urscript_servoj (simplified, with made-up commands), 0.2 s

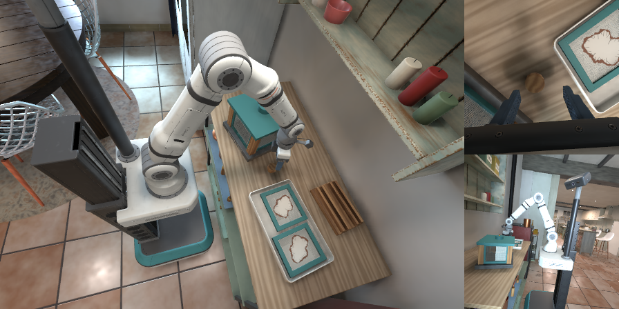R joints 1 22 118 -11 36 -148, 529 -29 115, 7 -11 -99, -41 -91 7, 65. Torso joints 530. Base. Camera 124 -370 880, 24 46 -86, 96 -27 13
servoj([0.0103, 0.3911, 2.0604, -0.1860, 0.6218, -2.5891])
rq_move(103)
set_torso([0.530])
set_base([0.000, 0.000, 0.0000])

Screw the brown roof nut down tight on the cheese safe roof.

servoj([0.0359, 0.4575, 2.0277, -0.0296, 0.6359, -2.7382])
set_base([0.000, 0.000, 0.0001])
